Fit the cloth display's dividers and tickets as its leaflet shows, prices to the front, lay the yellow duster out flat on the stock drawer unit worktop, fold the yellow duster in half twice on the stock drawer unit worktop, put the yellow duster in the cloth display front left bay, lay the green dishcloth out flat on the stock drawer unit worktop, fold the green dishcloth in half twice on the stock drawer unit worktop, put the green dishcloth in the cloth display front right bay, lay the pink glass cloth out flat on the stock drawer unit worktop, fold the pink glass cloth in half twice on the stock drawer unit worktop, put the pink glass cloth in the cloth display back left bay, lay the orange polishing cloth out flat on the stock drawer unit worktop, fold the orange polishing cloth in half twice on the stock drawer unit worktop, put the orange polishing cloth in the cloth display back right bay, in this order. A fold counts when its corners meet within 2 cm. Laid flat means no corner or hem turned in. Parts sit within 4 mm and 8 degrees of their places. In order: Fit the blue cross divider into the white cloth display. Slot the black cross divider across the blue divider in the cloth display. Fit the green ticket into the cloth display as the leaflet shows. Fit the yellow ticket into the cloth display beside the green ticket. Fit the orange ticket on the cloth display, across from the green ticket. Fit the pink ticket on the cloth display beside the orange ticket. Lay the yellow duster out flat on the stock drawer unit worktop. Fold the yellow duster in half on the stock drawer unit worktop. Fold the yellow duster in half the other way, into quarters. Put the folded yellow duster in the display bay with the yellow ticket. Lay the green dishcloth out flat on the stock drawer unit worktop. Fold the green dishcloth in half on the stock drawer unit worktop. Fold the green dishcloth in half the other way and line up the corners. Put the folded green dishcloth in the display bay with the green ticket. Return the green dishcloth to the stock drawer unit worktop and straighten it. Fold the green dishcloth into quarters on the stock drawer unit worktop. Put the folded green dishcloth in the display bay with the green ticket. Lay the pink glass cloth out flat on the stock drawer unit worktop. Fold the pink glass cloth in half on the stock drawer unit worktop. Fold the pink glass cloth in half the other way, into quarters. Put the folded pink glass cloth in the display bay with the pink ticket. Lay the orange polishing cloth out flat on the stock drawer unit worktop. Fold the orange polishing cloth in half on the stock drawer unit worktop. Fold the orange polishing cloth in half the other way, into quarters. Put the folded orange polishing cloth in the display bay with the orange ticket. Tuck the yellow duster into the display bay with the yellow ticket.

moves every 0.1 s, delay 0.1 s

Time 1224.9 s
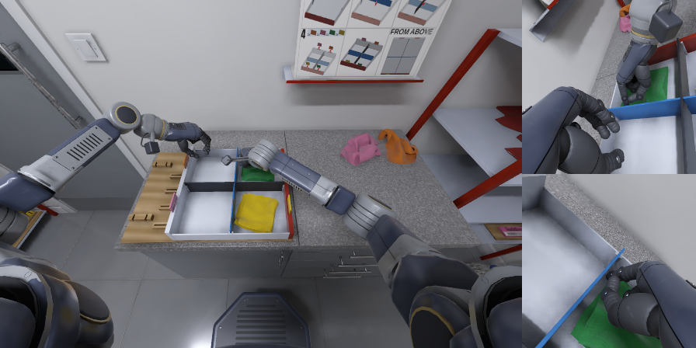C552 R485647370488599502475495597000t533578594i528606624m505540564r491538558l478538554e565607300 L449618364514598510417517447019t515470624i524436625m506436625r490460566l479461560e384574278 E500552

R501509506
R502508504
R502506502
R502504500 L501499498
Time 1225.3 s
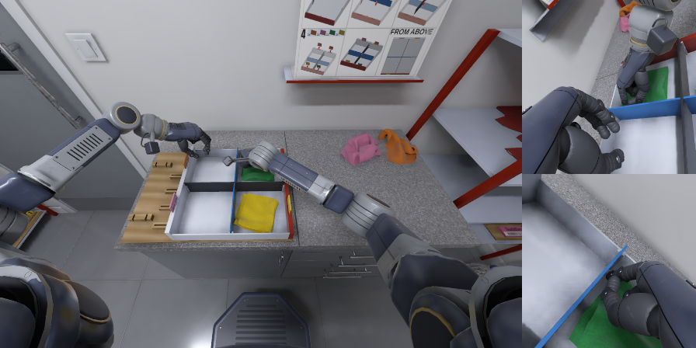C552 R486651372488599502475495597000t533578594i528606624m505540564r491538558l478538554e564606301 L449618364514598510417517447019t515470624i524436625m506436625r490460566l479461560e385574278 E500552

hold
R501500500
R501499501
R501499502
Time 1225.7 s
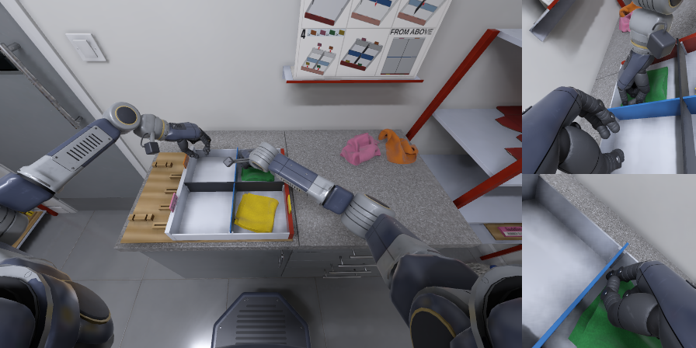C552 R486652373488599502475495597000t533578594i528606624m505540564r491538558l478538554e564606301 L448618364514598510417517447019t515470624i524436625m506436625r490460566l479461560e384574278 E500552

R501499503
R502499503
R502499503
R502499502
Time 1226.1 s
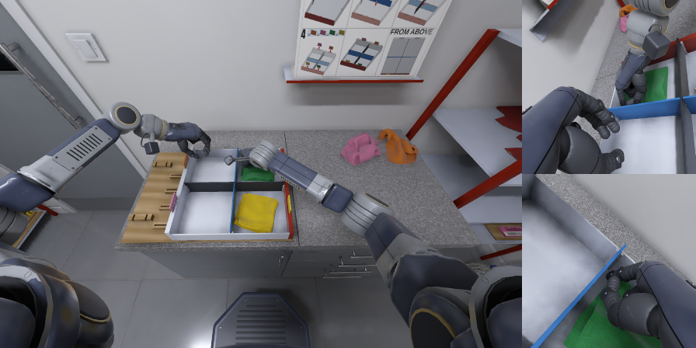C552 R486652375488599502475495597000t533578594i528606624m505540564r491538558l478538554e563606301 L448618364514598510417517447019t515470624i524436625m506436625r490460566l479461560e384574278 E500552

R501499501
hold
R501499499
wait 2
R501497499
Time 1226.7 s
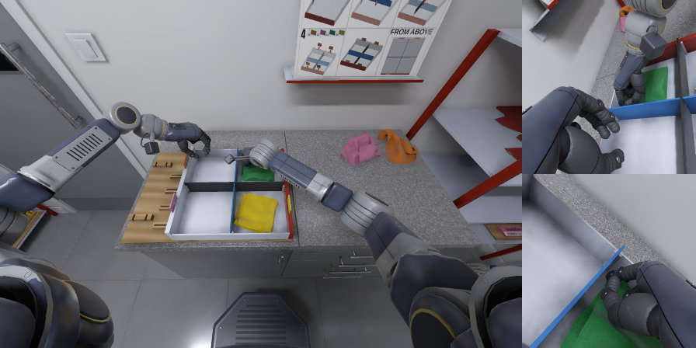C552 R486652375488599502475495597000t533578594i528606624m505540564r491538558l478538554e563606301 L448618364514598510417517447019t515470624i524436625m506436625r490460566l479461560e384574278 E500552

R501494499
R502491498
R503489497
R503488497
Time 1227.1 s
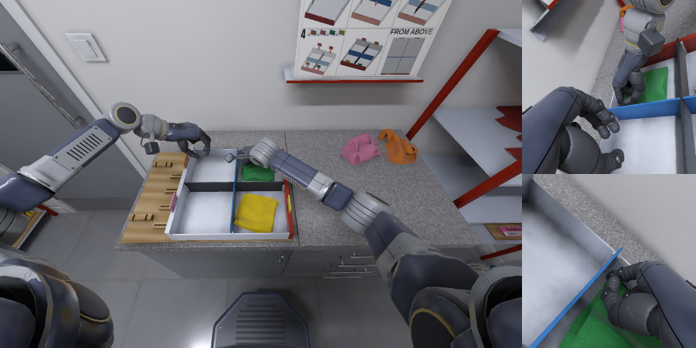C552 R486649375488599502475495597000t533578594i528606624m505540564r491538558l478538554e564605302 L448618364514598510417517447019t515470624i524436625m506436625r490460566l479461560e384574278 E500552

R504488496
R506485494
R508481492
R511483490502498499500e513497499
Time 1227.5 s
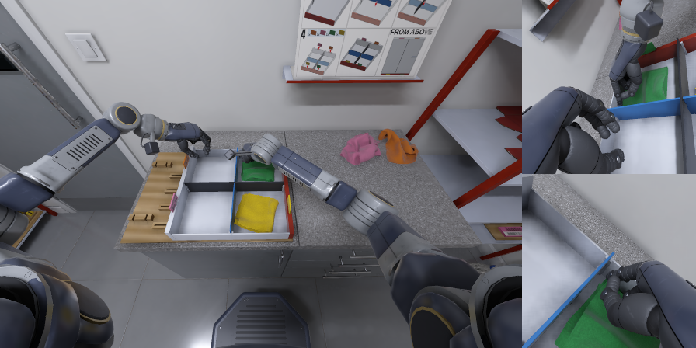C552 R488643373488599503475494597000t533578594i528606624m505540564r491538558l478538554e567605301 L448618364514598510417517447019t515470624i524436625m506436625r490460566l479461560e384574278 E500552

R515486490503495499500
R518489490504493500500
R519492490505492500500
R515494492504494500500
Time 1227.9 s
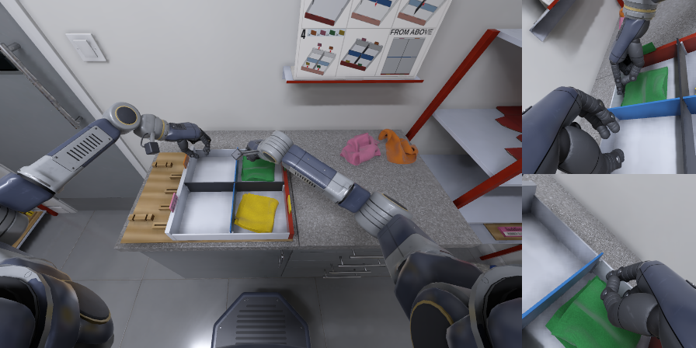C552 R495638370488599507468489594000t533578594i528606624m505540564r491538558l478538554e576606297 L448618364514598510417517447019t515470624i524436625m506436625r490460566l479461560e384574278 E500552

R511495495503496500500
R506497497
R502499498500499500500
hold
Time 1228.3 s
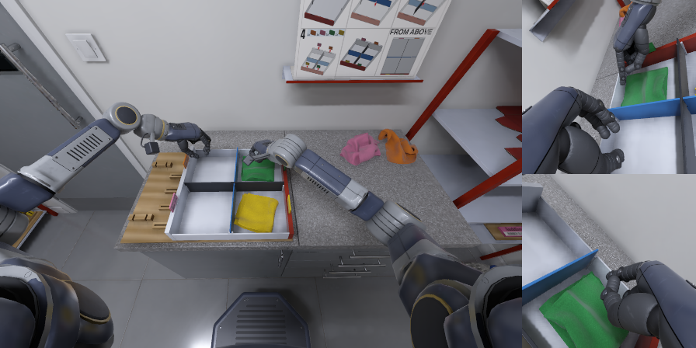C552 R498636368488599510463486592000t533578594i528606624m505540564r491538558l478538554e578607295 L448618364514598510417517447019t515470624i524436625m506436625r490460566l479461560e384574278 E500552

hold
R497501500499501500500
R493503501498503500500
R490505502498504500500
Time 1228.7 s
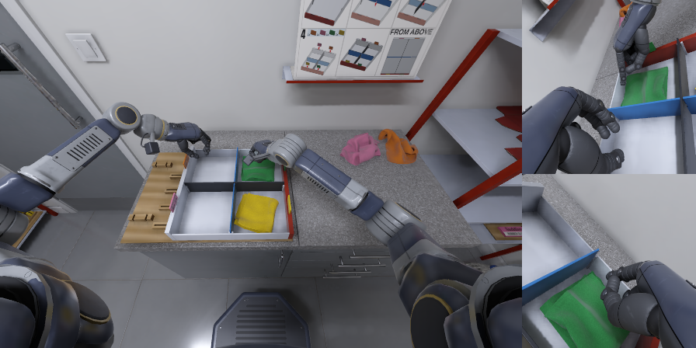C552 R498637368488599509463487592000t533578594i528606624m505540564r491538558l478538554e578607296 L448618364514598510417517447019t515470624i524436625m506436625r490460566l479461560e384574278 E500552

R487507502497505500500
R486508503497505500500
R486508503497505500500
R487508503497505501500
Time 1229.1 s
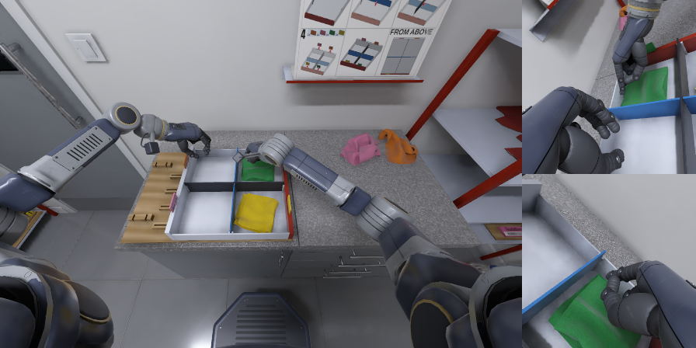C552 R492640370488599506469491595000t533578594i528606624m505540564r491538558l478538554e572606299 L448618364514598510417517447019t515470624i524436625m506436625r490460566l479461560e384574278 E500552

R488508502497504501500
R492511502
R495514501500501500500e494499502
R498516501
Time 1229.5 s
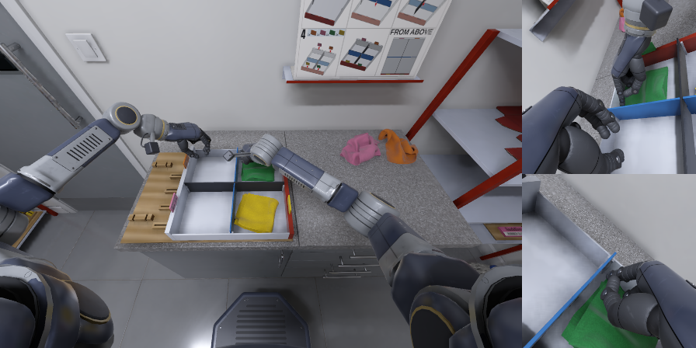C552 R487644371488599502475495597000t533578594i528606624m505540564r491538558l478538554e566606301 L448618364514598510417517447019t515470624i524436625m506436625r490460566l479461560e385574278 E500552

R499515501
R500512500
R501508500
R501504499
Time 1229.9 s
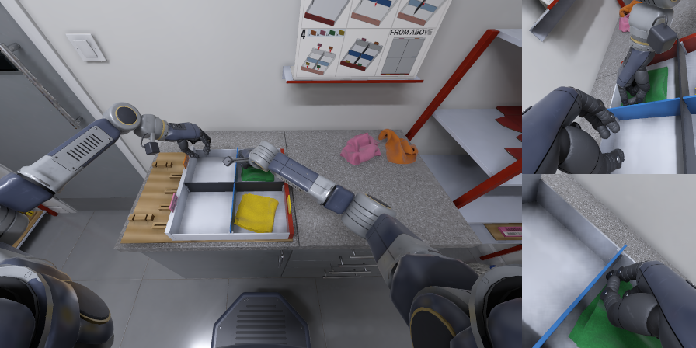C552 R486651372488599502475495597000t533578594i528606624m505540564r491538558l478538554e564607300 L448618364514598510417517447019t515470624i524436625m506436625r490460566l479461560e384574278 E500552

hold
hold
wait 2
R501501499
hold
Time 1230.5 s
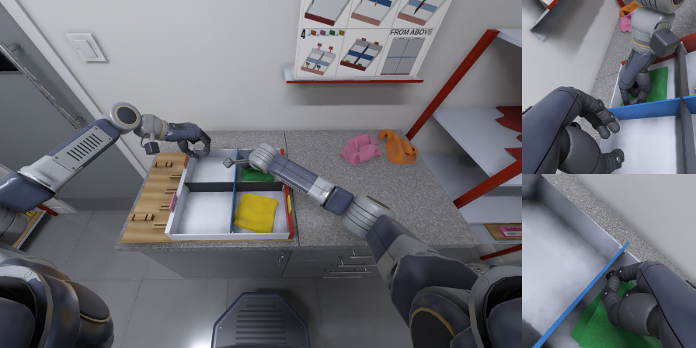C552 R486652372488599502475495597000t533578594i528606624m505540564r491538558l478538554e564607300 L448618364514598510417517447019t515470624i524436625m506436625r490460566l479461560e384574278 E500552

R501501499
hold
hold
R501500499
